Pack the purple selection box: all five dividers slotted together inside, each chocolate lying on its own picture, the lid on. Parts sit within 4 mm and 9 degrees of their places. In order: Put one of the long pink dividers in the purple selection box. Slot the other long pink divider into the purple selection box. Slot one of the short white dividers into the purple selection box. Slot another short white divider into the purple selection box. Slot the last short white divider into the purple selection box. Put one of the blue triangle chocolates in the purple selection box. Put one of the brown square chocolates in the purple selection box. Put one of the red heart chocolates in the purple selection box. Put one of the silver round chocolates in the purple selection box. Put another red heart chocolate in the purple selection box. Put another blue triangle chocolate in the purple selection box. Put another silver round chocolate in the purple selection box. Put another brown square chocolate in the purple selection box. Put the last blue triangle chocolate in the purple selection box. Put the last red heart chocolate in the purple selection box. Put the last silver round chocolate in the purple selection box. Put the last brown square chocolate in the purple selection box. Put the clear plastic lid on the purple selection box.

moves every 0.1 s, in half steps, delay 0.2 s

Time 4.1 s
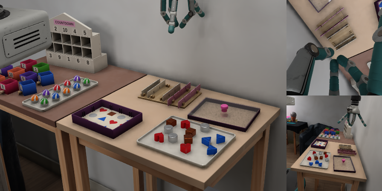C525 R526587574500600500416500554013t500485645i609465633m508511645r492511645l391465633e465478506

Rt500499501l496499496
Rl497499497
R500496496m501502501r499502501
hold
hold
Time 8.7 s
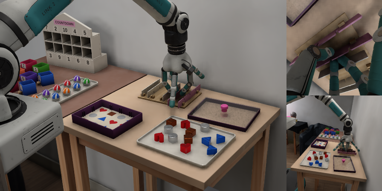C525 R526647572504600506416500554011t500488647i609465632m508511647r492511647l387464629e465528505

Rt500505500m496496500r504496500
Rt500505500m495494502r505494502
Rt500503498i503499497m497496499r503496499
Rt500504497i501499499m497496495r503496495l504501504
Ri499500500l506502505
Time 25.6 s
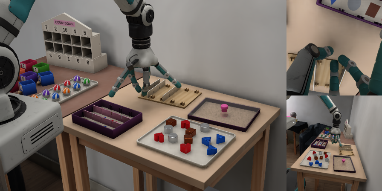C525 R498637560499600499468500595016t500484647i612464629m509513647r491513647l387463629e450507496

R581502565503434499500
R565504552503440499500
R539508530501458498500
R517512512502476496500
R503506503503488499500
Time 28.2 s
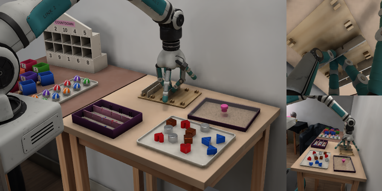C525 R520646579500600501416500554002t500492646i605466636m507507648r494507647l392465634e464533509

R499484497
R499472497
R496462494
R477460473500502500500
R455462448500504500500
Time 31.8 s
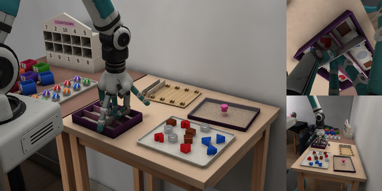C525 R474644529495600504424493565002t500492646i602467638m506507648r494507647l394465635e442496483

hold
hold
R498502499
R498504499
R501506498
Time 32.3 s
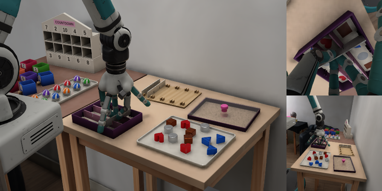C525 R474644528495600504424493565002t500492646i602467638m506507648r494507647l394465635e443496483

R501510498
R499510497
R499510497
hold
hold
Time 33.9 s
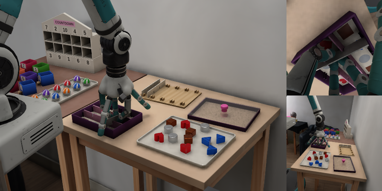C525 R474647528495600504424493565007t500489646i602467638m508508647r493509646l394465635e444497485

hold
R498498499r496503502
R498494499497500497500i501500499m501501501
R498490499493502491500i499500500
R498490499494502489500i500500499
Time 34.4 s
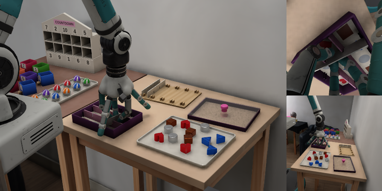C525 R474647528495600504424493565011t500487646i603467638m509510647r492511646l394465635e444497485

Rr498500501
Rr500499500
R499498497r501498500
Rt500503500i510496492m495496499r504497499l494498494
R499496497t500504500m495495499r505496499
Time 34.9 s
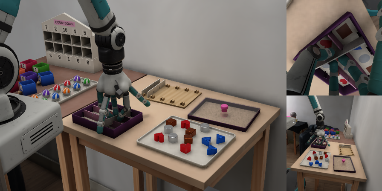C525 R474645529501600501425500566014t500487646i603467637m510511648r489513647l394465635e441496485

Rt500504500m495495499r504496499
Rt500505500m495494502r503496500
Rt500505500r504496500
Rt500499500m498498498r505495501
Rt500503498m495494496r503497498
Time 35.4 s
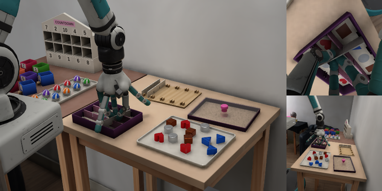C525 R474645528500600501425500566004t500491647i612463630m506507649r493509647l392465633e441496484

Rt500507495i497501503m492491494r505495494l497499498
Rt500512493i494502505m490489493r507493492l501500501
Rt500512493m490488492r507492493l504501503
Ri494502505l507502505
Ri494502505l506502505
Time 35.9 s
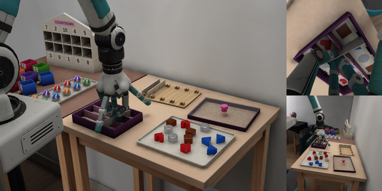C525 R474645529500600501425500566001t500492646i610464632m505506650r494507647l391464633e441496484

Rt500510494i494502505l506502504
Ri494502504l506502504
Ri494502504
Ri494502504l505502503
R499500497i494502503l505502503
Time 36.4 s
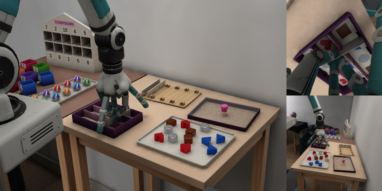C525 R474645528500600501425500566000t500493646i601467639m505505650r494507647l401467640e441496484

R499504497
R498506499i497501501l503501502
R500506500i496502502l503501501
R501508498
R502510496
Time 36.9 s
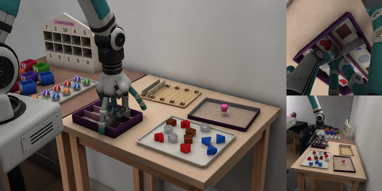C525 R474646529500600501425500566000t500493646i593470643m505505650r494507647l406470643e441496485

R502510496l502501501
R502508496
R501506498
R498506499
hold
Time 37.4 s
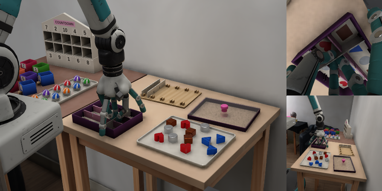C525 R474647528501600501425500566000t500493646i590471645m505505650r494507647l410471645e442497486

R501502498
R501500498
hold
hold
R501498498
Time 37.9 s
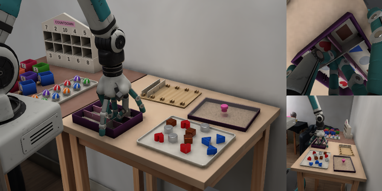C525 R474647529500600501425500566000t500493646i590471645m505505650r494507647l411471645e442497486

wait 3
Rt500506497m494493496r504495497
Rt500501499m499499499r501499499
Rt500499500m500500499r500501500
Rm503504500
Rt500499500r500500499
Rm501502498r499501499
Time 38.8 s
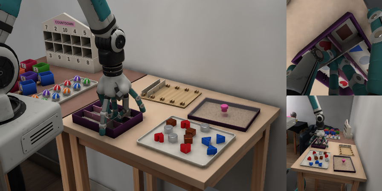C525 R474647529500600501425500566003t500491647i590471645m506507650r493508647l411471645e442497486

Rt500496500m501502498r498503500
Rt500495500i510497494m502504498r498504500l489496494
Rt500496500i513496492m501503498l485495491
Ri513496492l485495491
Ri511496492l488496491
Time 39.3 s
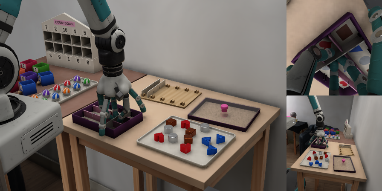C525 R474647529500600501425500566010t500487647i594470643m508510648r492511646l405469643e442497486

R499500497i509497493l491497492
Ri507497494l494498494
Ri505498496r498502501l496499496
R501498498l497499498
R501496498i503499498
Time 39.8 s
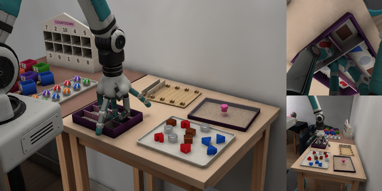C525 R474647528500600501425500566012t500486647i609464632m508511646r492511646l389464631e442497486

R499490497
R499478497r499501501
R501466498r500499500
R503458497500498500500r501498500
R505462493499496502500
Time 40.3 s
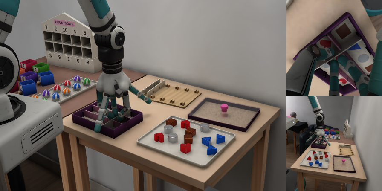C525 R474644528501600501425500566014t500486647i613463629m508512646r490513647l387463629e441496484

R507480494499494502500
R509496495
R506502496498498499500
hold
hold
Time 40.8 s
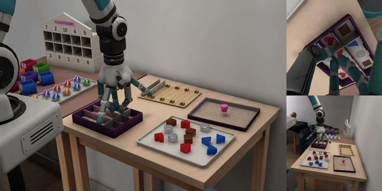C525 R475638528500600500423500563012t500486647i613463629m508512647r491511647l387463629e438493480

Rt500501500m499499500r501499500
Rt500505500m497497500r503496500
R499500497m497496500
R499502497t500505500m497496500r504495500
R501504498t500505500m497495500r505494502
Rt500505500m495494502r505494501
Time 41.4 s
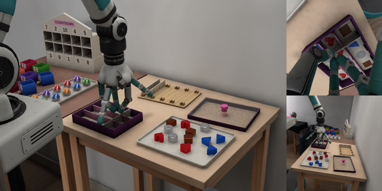C525 R476638528500600500422500563008t500489647i613463629m507510647r493510647l387463629e439493480

Rt500502499m495495500r505495498
R499500497t500503498i498501502m495496496r506494497l502501502
Rt500503498i497501502m495496495l503501502
Rt500504498i497501503l503501503
Ri497501503l504501503
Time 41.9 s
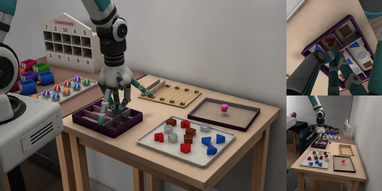C525 R476639528500600500422500563000t500493647i613463629m506505651r494505650l387464629e439494481

R501498498502500501500i496501503l504501503
R502500496i499500501l503501502
R500504496i499500500l502501501
R499508497i499501501l501500501
R498510499i499501501
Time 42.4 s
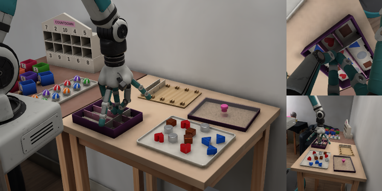C525 R476639528500600500422500563000t500494647i607465634m507505649r494504650l393465634e439494481

R501508498i498501501
R501506498
R501506498
R499506497t500503498
R499510497
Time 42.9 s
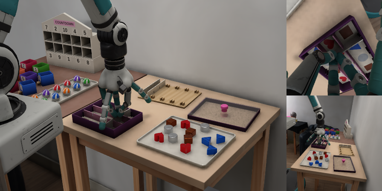C525 R476642528500600500422500563000t500494647i605466635m507505649r495504650l394465635e440495482

Rm496497497r504498497
Rt500503498
hold
Rt500503498
Rr504499499
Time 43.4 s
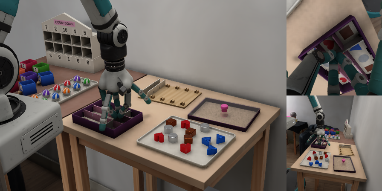C525 R476643528500600501422500563000t500493647i605466635m508505649r495503650l394465635e441495483

Rt500503498
Rr503500499
Rt500502498
hold
R499500497t500503498i499500501m495497498r504499499l501501501
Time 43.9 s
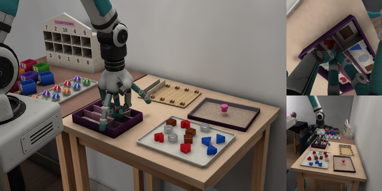C525 R476643528500600501422499563000t500492647i605466635m508504648r495503650l394465635e441495483

R499494497l502501502
R504480502t500502499i500500501m497499498r503501499l501500500
R507466509500498500500t500497499i504499497m500503498r500505499l496499497
R520466539500496500500t500492500i507498494m502506498r500506496l492497493
R540476574500494500500t500492500i507498494m503507499r496510497
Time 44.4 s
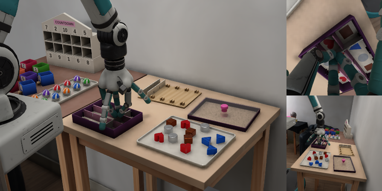C525 R476641528500600500422500563000t500492646i605466636m508504648r495503650l396466636e440495482

R552486596500494500500m501505500r495510499l496499496
R557492605500494500500t500499500i502499498m500503500r496507500l497499497
R558494608500494500500r499502500
R556496607
R557500605503496499500t500501501m499500500
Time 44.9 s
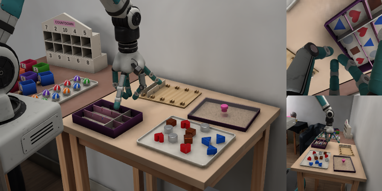C525 R487636549500600500419500559015t500484646i613464629m510511647r491513647l390464632e444501490

R557502605503494499500r500499500
R552504596503494499500
R545508583503496499500t500501500r500499500
R532512557503496499500
R517518531
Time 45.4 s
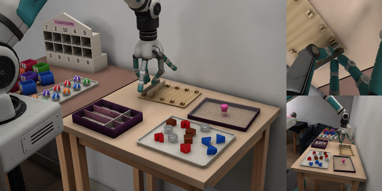C525 R502636578500600499416500555014t500485647i613463629m509511647r491513647l388464630e454520507

R508514512
hold
R501498498
hold
Rt500499500m500501500
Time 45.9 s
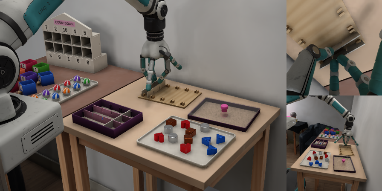C525 R507640587500600500415500553013t500486647i613463629m509511646r491512647l388464630e457529512

R502504496500498500500t500498500m501502500r499501500
R504510495
R504514495
R502512496
R499510497
R499510497
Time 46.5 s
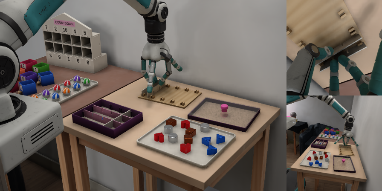C525 R508642587500600500415500553016t500484647i613463629m509513646r491513647l388464630e457530512

R501510498
R501508498t500501500r501499500l499500499
R501506498t500505500m497497500r503496500
R499504497t500505500m497496500
R499502497t500505500m497496500r503495500
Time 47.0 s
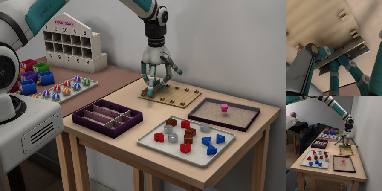C525 R508645587500600500415500553016t500484647i613463629m510513647r491513647l389464630e458532513

Rt500505500m497496500r504495500
Rt500505500m497496500r504495501
Rt500506500m496495501r505494501
Rt500502499m495494501r503497498
R501500498t500504497i498501502m496496496r505494495l499499499
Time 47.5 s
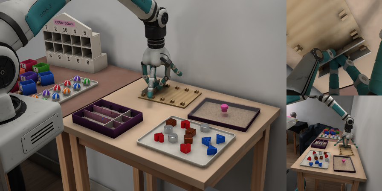C525 R508646587500600500415500553004t500491647i613463629m507508648r494508649l390464632e458532513

Rt500505496i495502504l501500501
Rt500505497i494502505l502501502
Ri495502504l503501502
Ri496501503l503501502
Ri496501503
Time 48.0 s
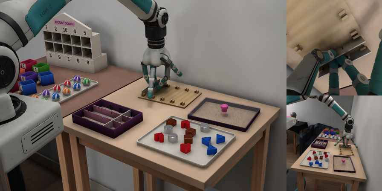C525 R508647587500600500415500553002t500492647i610465632m507507648r494506649l390464632e458533513

R499496497l505501503
R499492497i497501502l505502504
R500488500i497501502
R501484498
R499476497
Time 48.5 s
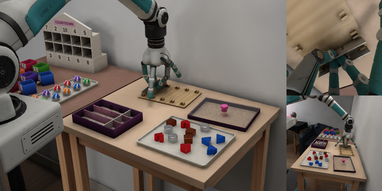C525 R508646587500600500415500553002t500492647i604466636m507507647r494507649l396466636e458532513

R499464497
R485458478500502500500
R464460452500504500500
R447470431500504500500
R437482418500504500500
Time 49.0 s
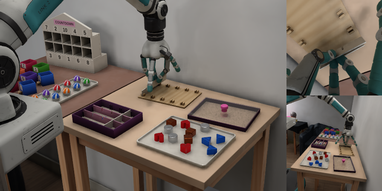C525 R507639585500600500415500553002t500492647i602467638m507507647r494507649l398467638e456526510

R433492412497506501500
R431496412497506501500
R431498412500504500500
R431498412500504500500
R433502412499506502500
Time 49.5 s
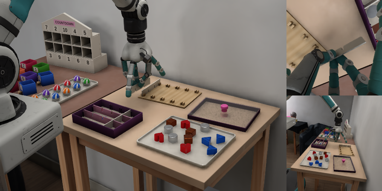C525 R489634563500600500418500557002t500492647i602467638m507507647r494507649l398467638e446506497

R434506415499506502500
R443508425497504501500
R453510436497504501500
R469516456
R483522478500502500500
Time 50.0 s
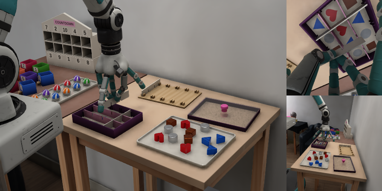C525 R471636541501600500421500561002t500492647i602467638m507507647r494507649l398467638e436495485

R495518491
hold
hold
R499498497
hold
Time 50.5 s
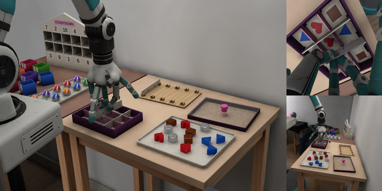C525 R467640535501600500422500562002t500492647i602467638m507507647r494507649l398467638e436494484

R500498500500496500500
R499500502500492500500
R497502501500492500500
R498502499
R498504499
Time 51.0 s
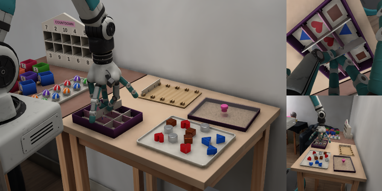C525 R467640535500600500420501560002t500492647i602467638m507507647r494507649l398467638e436494484

R498506499
R498506499
R498506499
R498506499
R498508499
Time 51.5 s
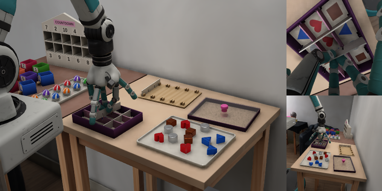C525 R466642535501600500419501559002t500492647i602467638m507507647r494507649l398467638e436495486

R499510497
R502510496500502500500
R502508496
hold
hold
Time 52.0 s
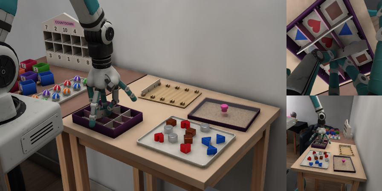C525 R466644536501600500419501559002t500492647i602467638m507507647r494506649l398467638e437496487

hold
hold
R501494498
R501490498
R499488497
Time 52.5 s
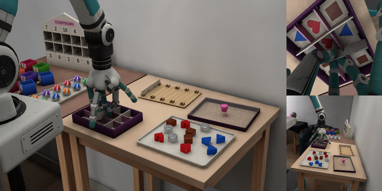C525 R466645536501600500420501559002t500492647i602467638m507507647r494506649l398467638e437496488

R499488497
R501490498
R501494498
R501496498
hold
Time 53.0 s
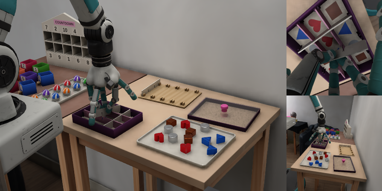C525 R466642536501600500420501559002t500492647i602467638m507507647r494506649l398467638e436495486

hold
R502498494514496504500
R503498493528494506500
R504498491527494503500
R503500493515496500500
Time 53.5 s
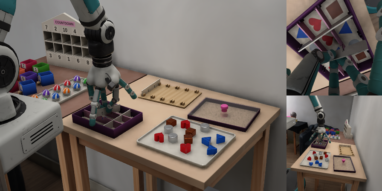C525 R466642536499600507418495558002t500492647i602467638m507507647r494506649l398467638e436495484

hold
R500502500
R498502499
R498502499
R498502499
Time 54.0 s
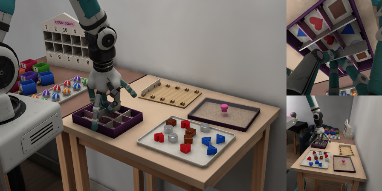C525 R466642535498599516417489555002t500492647i602467638m507507647r494506649l398467638e437493481

R498504499
R498504499
R498504499
R499506497500502500500
R502512496500508500500
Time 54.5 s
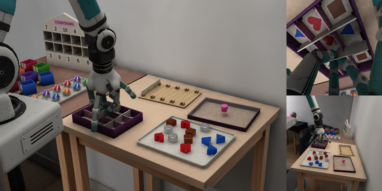C525 R466643535498599516417489555002t500492647i602467638m507507647r494506649l398467638e437494482

R502514496500510500500
hold
hold
hold
hold
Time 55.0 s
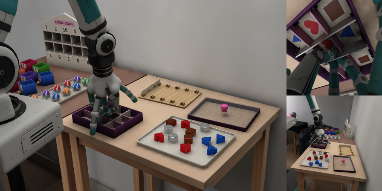C525 R466646535499599516420489559002t500492647i602467638m507507647r494506649l398467638e439495484

R497498501487498499500
R497500503474498500500t500507496m495495496r506493495
R499502502473500497500t500510494i497501502m493492494r508490493l503501502
R501502498486500498500t500511493i496501503m492492493r509490492l506501503
R499504497i495502503l506502504
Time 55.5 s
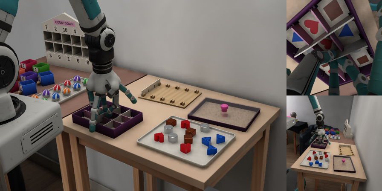C525 R465646536499600504420497559001t500492647i601467638m507507647r495506648l398467638e438496487

R501506498i494502504m492492494l507502504
R501506498i494502504l507502504
R502506496i494502503r508490493l505501502
R502506496i495502503l503501502
Rl502501501
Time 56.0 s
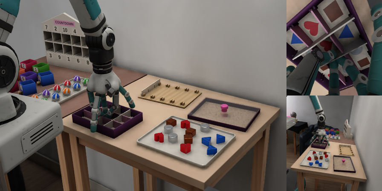C525 R465648536500600500419500559000t500493646i595469642m507507647r495506648l407470643e438498490

R501502498
R501500498
R501498498i499500500
Rt500510494m492491493
hold
